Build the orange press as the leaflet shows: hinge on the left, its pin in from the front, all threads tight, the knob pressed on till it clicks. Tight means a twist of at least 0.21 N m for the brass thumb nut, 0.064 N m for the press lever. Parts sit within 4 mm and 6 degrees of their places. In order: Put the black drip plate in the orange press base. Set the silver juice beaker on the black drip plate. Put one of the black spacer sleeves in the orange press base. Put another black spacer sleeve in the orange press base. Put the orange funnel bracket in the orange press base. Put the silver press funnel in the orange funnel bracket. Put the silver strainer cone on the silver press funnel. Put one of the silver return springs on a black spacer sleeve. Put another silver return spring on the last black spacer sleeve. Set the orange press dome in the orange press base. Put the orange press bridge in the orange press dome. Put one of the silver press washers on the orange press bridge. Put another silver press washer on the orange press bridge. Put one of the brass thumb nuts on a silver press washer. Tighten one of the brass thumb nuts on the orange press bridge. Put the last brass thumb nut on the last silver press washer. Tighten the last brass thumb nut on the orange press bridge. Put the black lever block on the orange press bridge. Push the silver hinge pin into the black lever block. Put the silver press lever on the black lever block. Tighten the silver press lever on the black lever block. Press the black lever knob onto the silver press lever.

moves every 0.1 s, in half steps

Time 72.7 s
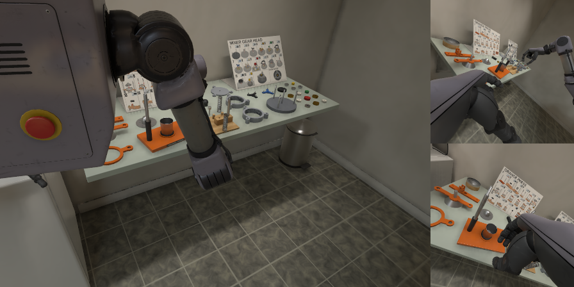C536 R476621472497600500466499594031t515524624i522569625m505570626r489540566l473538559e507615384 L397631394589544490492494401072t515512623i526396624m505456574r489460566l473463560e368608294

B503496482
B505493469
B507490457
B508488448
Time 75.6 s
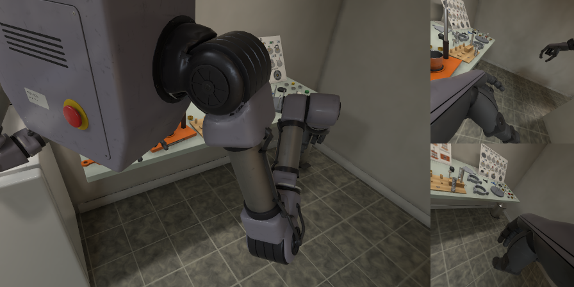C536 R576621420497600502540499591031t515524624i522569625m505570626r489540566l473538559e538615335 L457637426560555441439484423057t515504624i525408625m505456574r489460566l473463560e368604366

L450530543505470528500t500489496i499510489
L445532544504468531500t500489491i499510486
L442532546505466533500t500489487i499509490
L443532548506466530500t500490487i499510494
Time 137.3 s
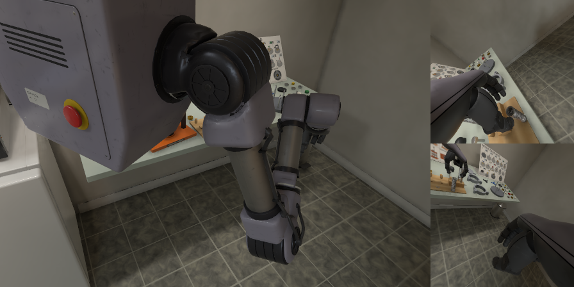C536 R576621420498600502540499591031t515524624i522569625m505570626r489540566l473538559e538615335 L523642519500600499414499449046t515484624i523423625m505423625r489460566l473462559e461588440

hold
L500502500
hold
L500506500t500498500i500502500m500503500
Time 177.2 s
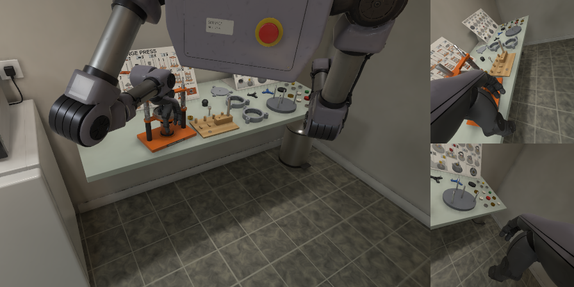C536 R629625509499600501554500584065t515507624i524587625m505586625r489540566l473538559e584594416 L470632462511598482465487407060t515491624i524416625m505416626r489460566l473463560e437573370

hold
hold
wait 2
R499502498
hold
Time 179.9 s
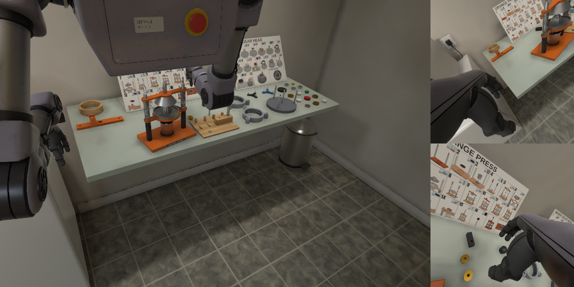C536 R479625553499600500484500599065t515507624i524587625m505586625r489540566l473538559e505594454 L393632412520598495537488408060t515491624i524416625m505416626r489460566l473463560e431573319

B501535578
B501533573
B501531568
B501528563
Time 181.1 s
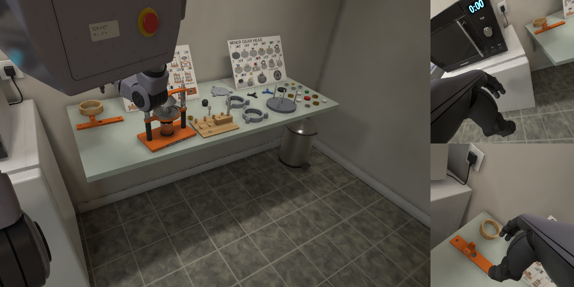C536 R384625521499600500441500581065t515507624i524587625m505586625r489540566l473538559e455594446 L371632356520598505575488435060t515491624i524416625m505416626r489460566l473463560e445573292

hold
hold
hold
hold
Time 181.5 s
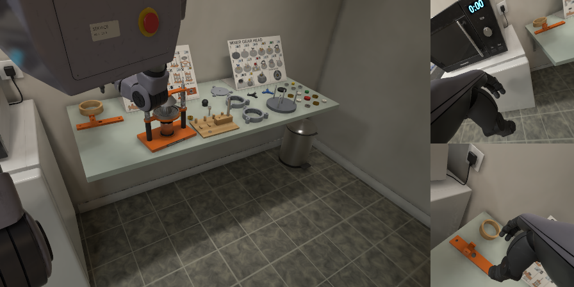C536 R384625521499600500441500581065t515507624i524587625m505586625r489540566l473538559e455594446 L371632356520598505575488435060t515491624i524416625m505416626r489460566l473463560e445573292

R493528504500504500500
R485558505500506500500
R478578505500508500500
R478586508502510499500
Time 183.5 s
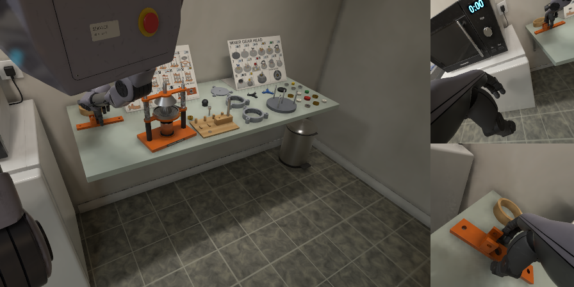C536 R376670524500600500451500587047t515516624i523577625m505577625r489540566l473538559e442589452 L371632356520598505575488435060t515491624i524416625m505416626r489460566l473463560e445573292

Rt500504500i500495500m500495500
R500502500t500504500i499495500m500495500
Rt500504500i499495500m500495500
Rt500504500i499495500m500495500
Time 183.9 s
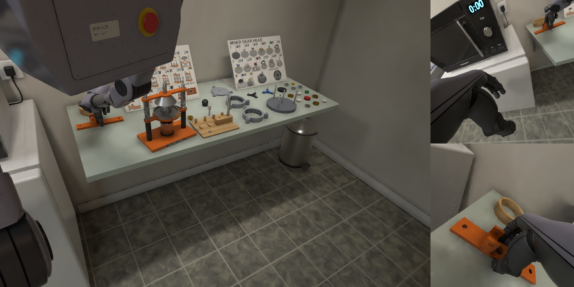C536 R375671524500600500451500587037t515520624i523572626m505571625r489540566l473538559e441589452 L371632356520598505575488435060t515491624i524416625m505416626r489460566l473463560e445573292

Rt500504500i499494500m500495500
Rt500499500i499494500m500499500
Rt500501500i500499500
Rt501514497i500494498m500493497r500500499l500500499
Rt503528492i499488496m500487495r500500497l500500497
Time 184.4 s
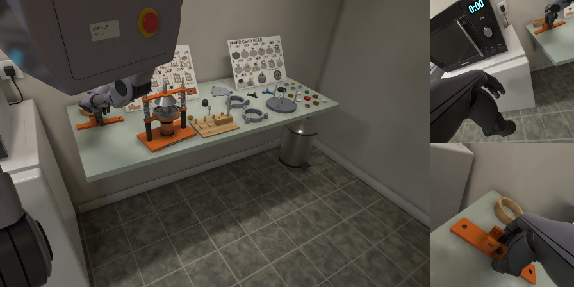C536 R375671524500600500451500587032t515521624i522568625m505568625r489540566l473538559e441589452 L371632356520598505575488435060t515491624i524416625m505416626r489460566l473463560e445573292

Rt504537487i499482494m500483493
R502498499t504535488m500483493r500500497
R502484499i499482494m500482493r500500497l500500498
R500464500500502500500l500500498
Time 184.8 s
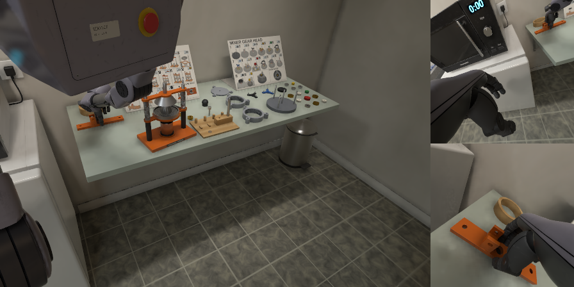C536 R376669523500600500452500587030t515523624i522567625m505567625r489540562l473538556e442589451 L371632356520598505575487435060t515491624i524416625m505416626r489460566l473463560e445573292

R502436506501512502500r500500497l500500498
R509412508502524499500t504535487m500483493r500501497l500501498
R519400510502530499500
R525390510500532500500r500501497l500501498
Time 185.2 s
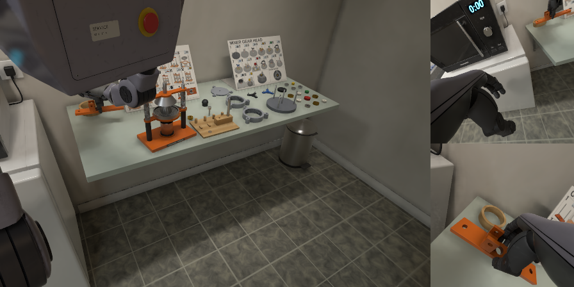C536 R379650525500600501467499595030t515523624i522567625m505567625r488541558l473539553e446592447 L371632356520598505575487435060t515491624i524416625m505416626r489460566l473463560e445573292

R530388511499534498500
R529388512500534500500
R528390511500534500500r500501499l500501499
R530390511499534498500
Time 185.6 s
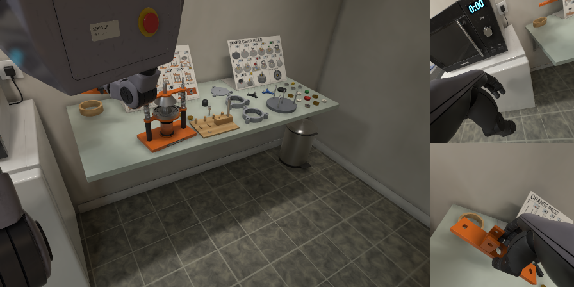C536 R386627527500600500492500600030t515523624i522567625m505567625r488542556l472539552e446592446 L371632356520598505575487435060t515491624i524416625m505416626r489460566l473463560e445573292

R529388512500534500500
R529390512500532500500
R532390510500532500500
R530394511500532500500
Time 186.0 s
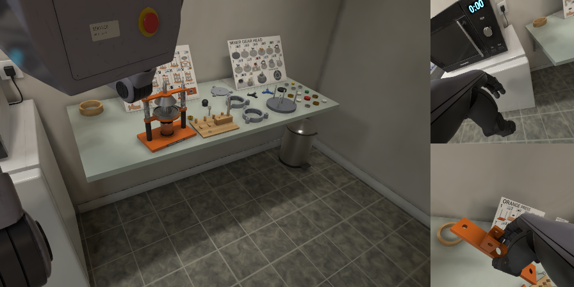C536 R392604529499600501515500599030t515523624i522567625m505567625r488542556l472540551e442590450 L371632356520598505575488435060t515491624i524416625m505416626r489460566l473463560e445573292

R525412510500526500500
R518434508499520498500
R511462504
R504484502502504499500
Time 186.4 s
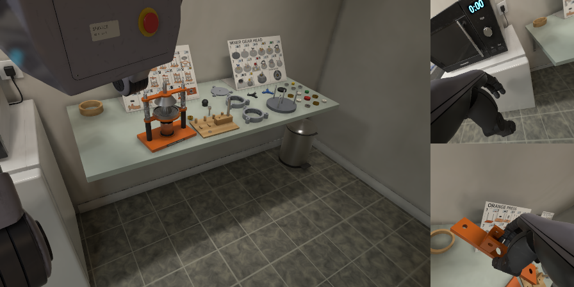C536 R396593530499600500527500596030t515523624i522567625m505567625r488542556l472540551e438586456 L371632356520598505575488435060t515491624i524416625m505416626r489460566l473463560e445573292

hold
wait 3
R498498501
hold
hold
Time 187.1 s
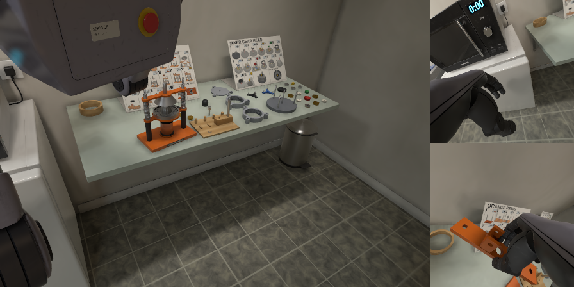C536 R395593530499600501527499596030t515523624i522567625m505567625r488542556l472540551e438586456 L371632356520598505575487435060t515491624i524416625m505416626r489460566l473463560e445573292

hold
B499499501
B496497504
R501498502 B491493508
B485489513
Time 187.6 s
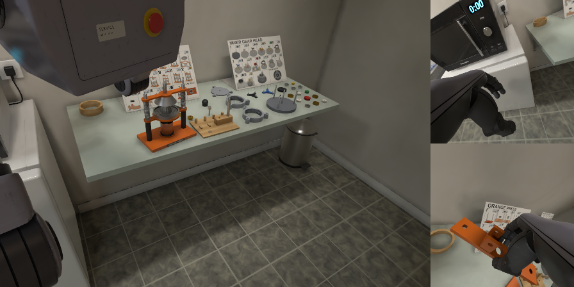C536 R396593530499600501526499597030t515523624i522567625m505567625r488542556l472540551e439586456 L374632355520598505576488436060t515491624i524416625m505416626r489460566l473463560e448573292

B480486517
B475482522
B471479526
B467476530
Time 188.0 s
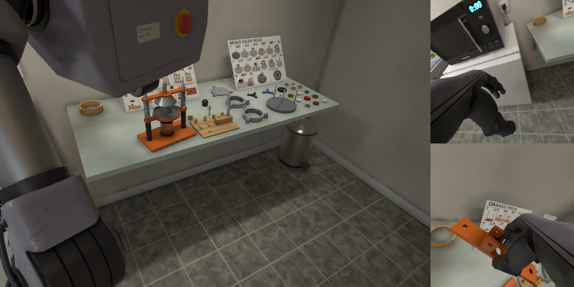C536 R400593526500600501519499598030t515523624i522567625m505567625r488542556l472540551e447586455 L390632350520598506580487441060t515491624i524416625m505416626r489460566l473463560e466573293

B464473533
B460469536
B456466540
B453464543
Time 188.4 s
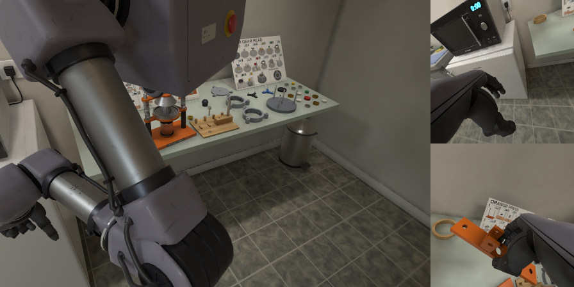C536 R406593521500600501508499600030t515523624i522567625m505567625r488542556l472540551e460586456 L416632345519598509586487451060t515491624i524416625m505416626r489460566l473463560e497573296

R500498500498500501500 B451463545
B448460547
B447459549
B445457551
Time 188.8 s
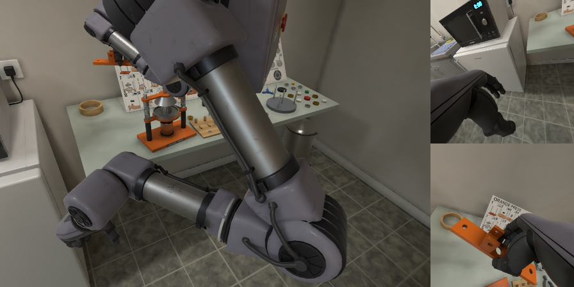C536 R414593515499600500493500600030t515523624i522567625m505567625r488542556l472540551e477586459 L450632343518598511592488464060t515491624i524416625m505416626r489460566l473463560e536573306

B443456552
B442455552
B442454553
B441453555
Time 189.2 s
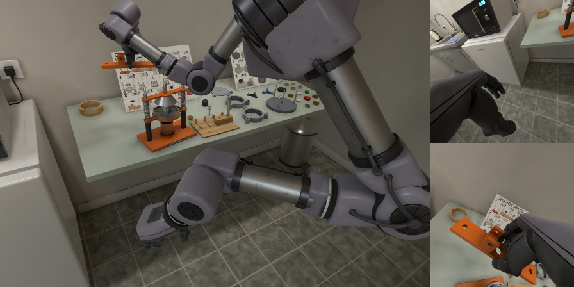C536 R424593511499600500480500598030t515523624i522567625m505567625r488542556l472540551e496586465 L483632345516598514597488477060t515491624i524416625m505416626r489460566l473463560e578573323

B442454554
B442455554
B444457552
B444457552
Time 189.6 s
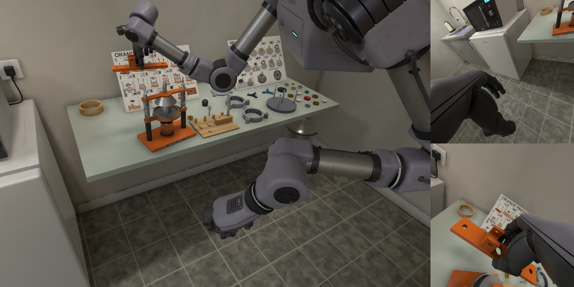C536 R436593507499600500462500593030t515523624i522567625m505567625r488542556l472540551e513586474 L524632355513598516599488495060t515491624i524416625m505416626r489460566l473463560e617573347

B447459548
B448460548
B451462545
B453464543
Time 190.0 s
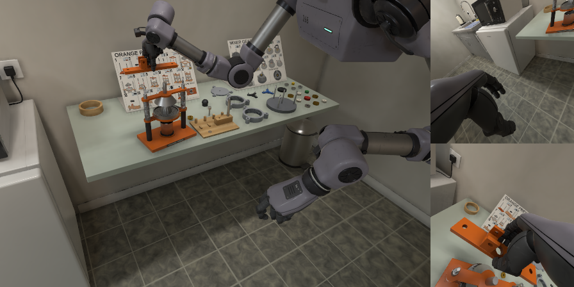C536 R446593506499600500450500586030t515523624i522567625m505567625r488542556l472540551e527586484 L554632368511598518599488508060t515491624i524416625m505416626r489460566l473463560e648573373

B457468538
B461470536
B465474532
B469477528
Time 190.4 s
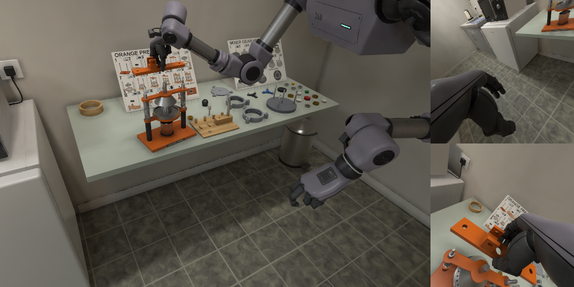C536 R453593506499600500441500581030t515523624i522567625m505567625r488542556l472540551e537586493 L576632380509598519597488519060t515491624i524416625m505416626r489460566l473463560e670573397

B473480524
B478483520
R498498500 B482487516
B487491512
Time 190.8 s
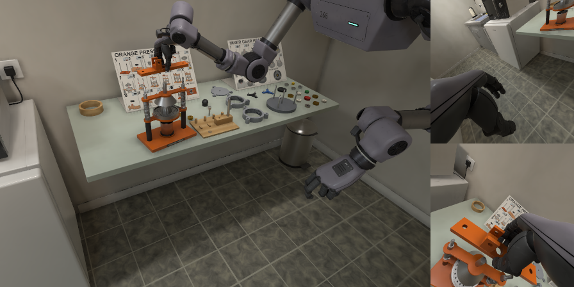C536 R457593507499600500437500578030t515523624i522567625m505567625r488542556l472540551e542586499 L586632387508598519596488524060t515491624i524416625m505416626r489460566l473463560e680573411

B492495507
hold
hold
hold
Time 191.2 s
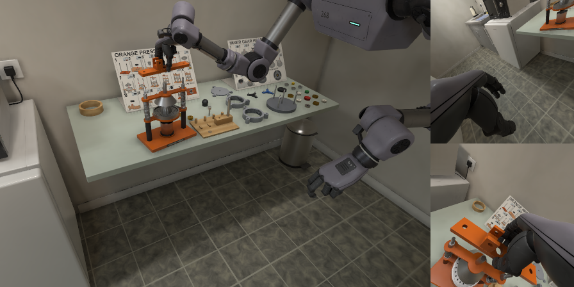C536 R458593506499600500436500577030t515523624i522567625m505567625r488542556l472540551e543586500 L588632388508598519596488525060t515491624i524416625m505416626r489460566l473463560e682573414

R499514496
R497532489
R497538487
R497532489
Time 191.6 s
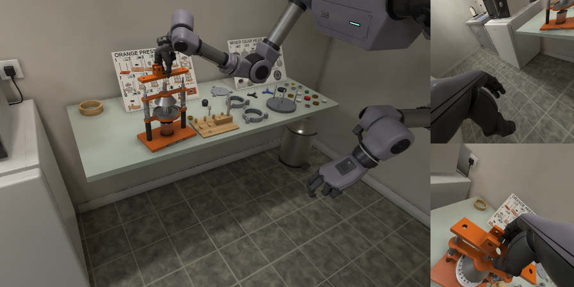C536 R457599504499600500436500577030t515523624i522567625m505567625r488542556l472540551e545587499 L588632388508598519596487525060t515491624i524416625m505416626r489460566l473463560e682573414

R497518495
R499506498
hold
R500498500
hold
R500502500
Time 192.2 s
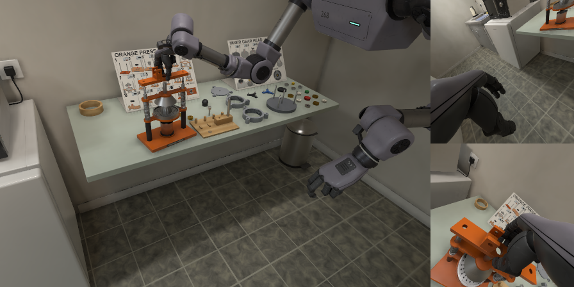C536 R457601504499600500436500577030t515523624i522567625m505567625r488542556l472540551e546588499 L588632388508598519596487525060t515491624i524416625m505416626r489460566l473463560e682573414

R498504499499498502500
R501506498
R501506498498500501500
R500508500
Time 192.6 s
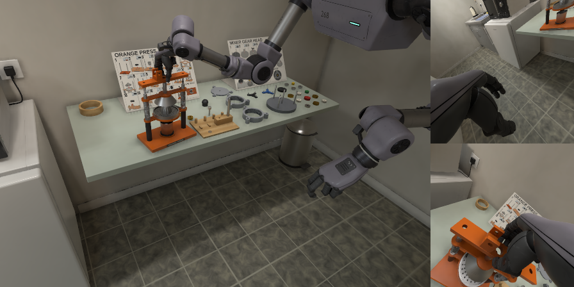C536 R457603503498600499435500576030t515523624i522567625m505567625r488542556l472540551e547588499 L588632388508598519596487525060t515491624i524416625m505416626r489460566l473463560e682573414

R499508502
R500510500
R498510499
R498508499
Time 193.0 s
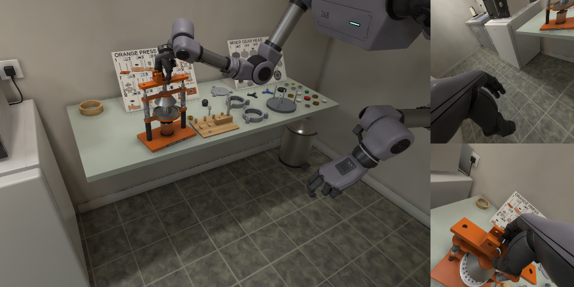C536 R457605504498600498435500576030t515523624i522567625m505567625r488542556l472540551e548589499 L588632388508598519596487525060t515491624i524416625m505416626r489460566l473463560e682573414

R500506500
R500504500
hold
hold
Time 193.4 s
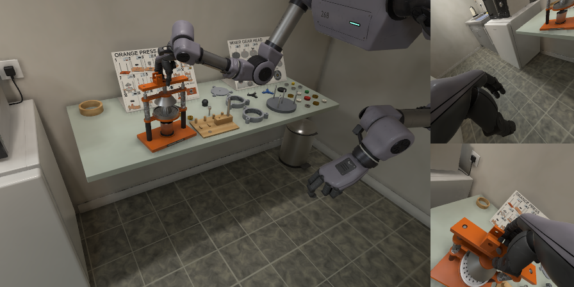C536 R457607504498600499435500576030t515523624i522567625m505567625r488542556l472540551e549589499 L588632388508598519596487525060t515491624i524416625m505416626r489460566l473463560e682573414

hold
R500508500
R499518502
R499522502
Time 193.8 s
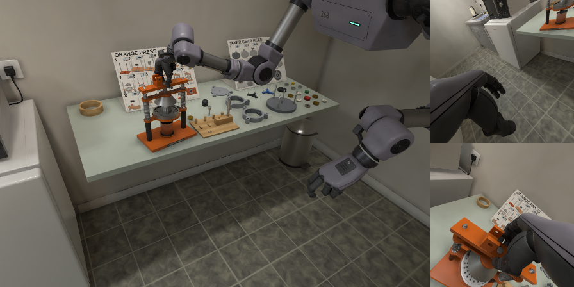C536 R457609504498600498435500576030t515523624i522567625m505567625r488542556l472540551e549589500 L588632388508598519596487525060t515491624i524416625m505416626r489460566l473463560e682573414

R499520502
R500512500500498500500
hold
hold
R500500500500502500500t502527491i499487496m500487495
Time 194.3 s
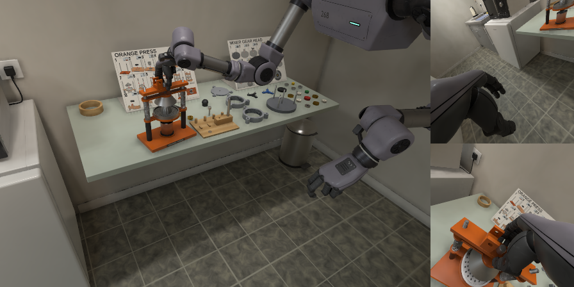C536 R457612504498600498435500576030t515523624i522567625m505567625r488542556l472540551e550590500 L588632388508598519596487525060t515491624i524416625m505416626r489460566l473463560e682573414

Rt501509498i500495499m500496499
Rt500499500i500501500m500501500
hold
Ri500501500m500501500
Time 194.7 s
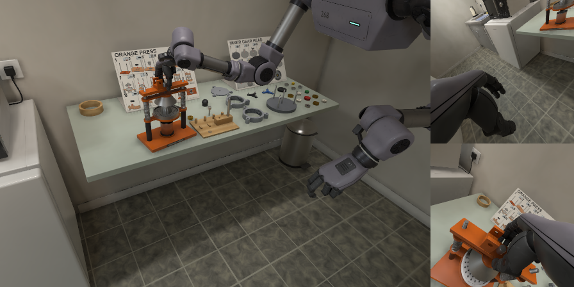C536 R457612504498600499435500576034t514520624i522569625m505569625r488542556l472540551e550590500 L588632388508598519596488525060t515491624i524416625m505416626r489460566l473463560e682573414

Rt501500500i500501500
Rt500498500i500503500m500503500
Rt500495500i501507500m500507500r500499503l500499502
Rt500496500i501506500r500499505l500499504
Rt500499500m500504500r500499505l501498505
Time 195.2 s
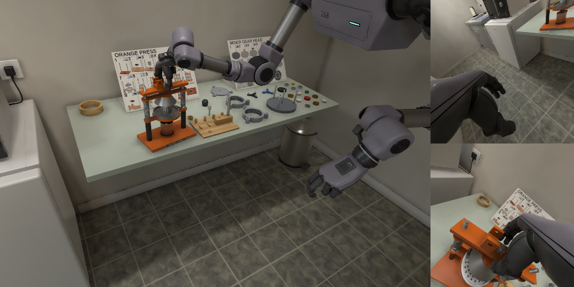C536 R457612504498600498435500576045t515516624i523576625m505576625r488541560l473539554e550590500 L588632388508598519596488525060t515491624i524416625m505416626r489460566l473463560e682573414

R500488500i500501500r500499506l500499505
R500468500r500499505l500499504
R502452501r500499504
R506448502500496500500t500501500
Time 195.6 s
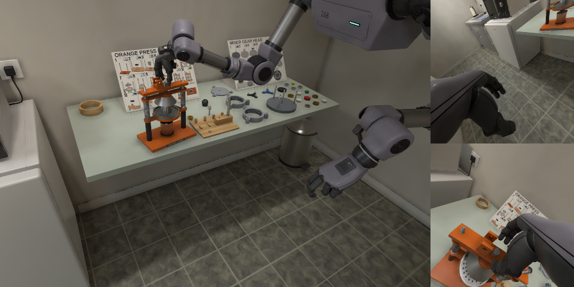C536 R458604504498600498435500576044t515517624i523576625m505576625r489540565l473538559e549589500 L588632388508598519596488525060t515491624i524416625m505416626r489460566l473463560e682573414

R523460498499486502500l500500501
R547484494499474502500
R549502495499474502500
R526504497
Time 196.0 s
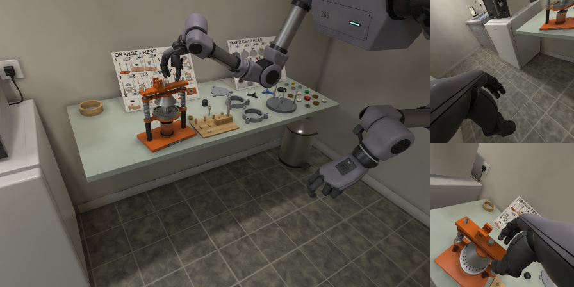C536 R466601503497600498424499565044t515518624i523576625m505576625r489540566l473538560e556592500 L588632388508598519596487525060t515491624i524416625m505416626r489460566l473463560e682573414

R504500499
hold
hold
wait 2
Rt500497501i500504501m500495498
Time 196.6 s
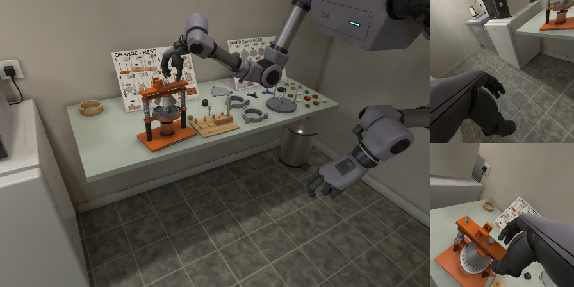C536 R466601503497600498424499565044t515518624i523576625m505576625r489540566l473538560e556592500 L588632388508598519596488525060t515491624i524416625m505416626r489460566l473463560e682573414

Rt500488502i501514502m500480487
Rt500478500i502519501m500472471
Rt500475498i502523498m500474456
Rt501481497i502516497
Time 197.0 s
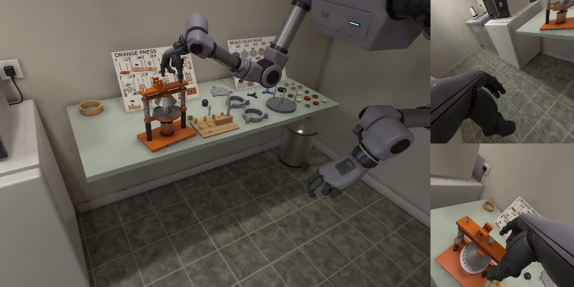C536 R466601503497600498424499565058t515498625i525595627m505548597r489540566l473538560e556592500 L588632388508598519596488525060t515491624i524416625m505416626r489460566l473463560e682573414

Rm500496479
Rt500496499m500499492
Rm500500496
hold
